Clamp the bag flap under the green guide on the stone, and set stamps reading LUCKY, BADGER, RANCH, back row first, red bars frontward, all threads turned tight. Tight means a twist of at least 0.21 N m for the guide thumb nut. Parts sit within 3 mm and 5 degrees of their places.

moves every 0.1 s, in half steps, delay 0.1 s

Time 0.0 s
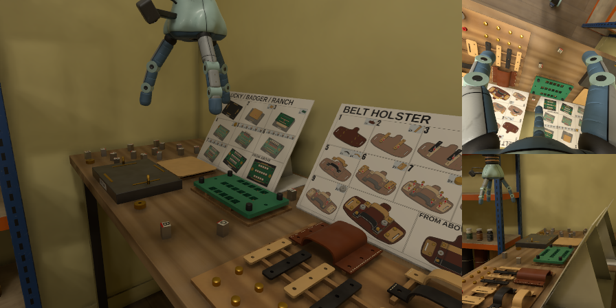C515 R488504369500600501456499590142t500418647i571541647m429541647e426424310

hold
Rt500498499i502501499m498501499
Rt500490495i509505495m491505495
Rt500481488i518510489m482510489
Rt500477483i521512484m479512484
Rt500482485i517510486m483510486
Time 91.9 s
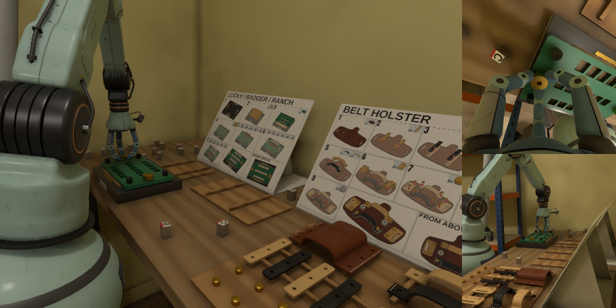C515 R413563484500600500551500414023t500482646i517510646m482510646e430442422

Rt500509496i489494495m511493495
Rt500507497i492496496m508495496
R499498498500498500500t500502499i497499499m503498499
R499500498500496500500t500499500i501501500m499500500
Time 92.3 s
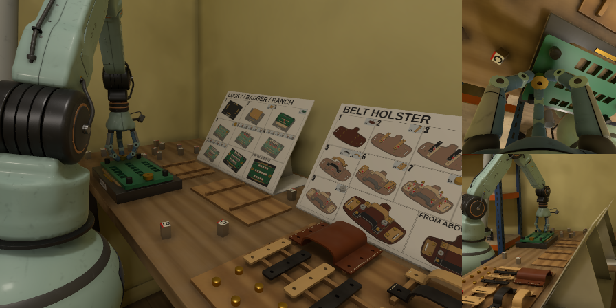C515 R413563484500600500549500413023t500482646i517510646m482510646e430442422

R502500499500494500500t500497500i502501500m498501500
R502500499500486500500t500495500i504502500m496502500
R500500500500448500500t500493500i505503500m495504500
R500500500500406500500i503502500m497503500
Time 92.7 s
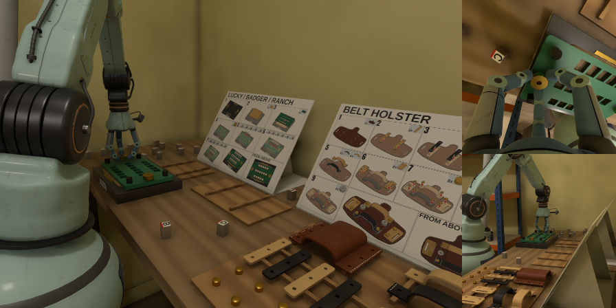C515 R413563483500600500554501416029t500479647i519512646m479511646e430442422

R500500500500388500500t500497500m499501500
R500500500498384501500
R500500500498382501500
R500500500500384500500
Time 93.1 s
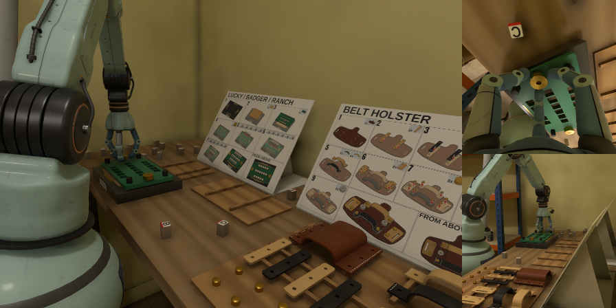C515 R413563483499600500598501479037t500473647i523513647m476514646e430442422

R500500500500386500500
R500500500500386500500
R500500500500386500500
R500500500500384500500
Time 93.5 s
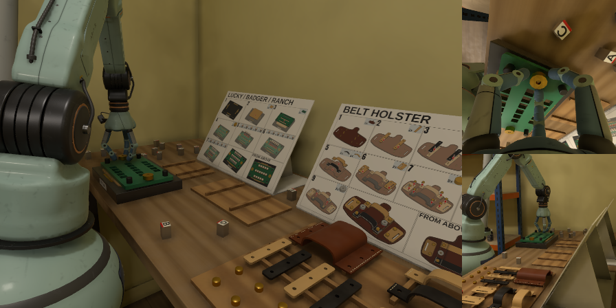C515 R413563483500600500578500563037t500473647i523514647m477513646e430442422

R500500500500382500500
R500500500498384501500
R500500500497382500500
R500500500500384500500
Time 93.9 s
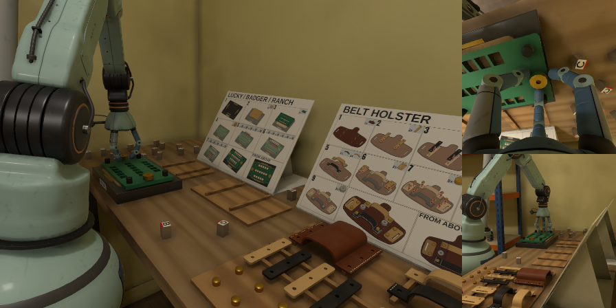C515 R413563483500600500501500600037t500473647i522514647m477513646e430442422

R498500501500386500500
R500500500500384500500
R500500500500384500500
R500500500500386500500
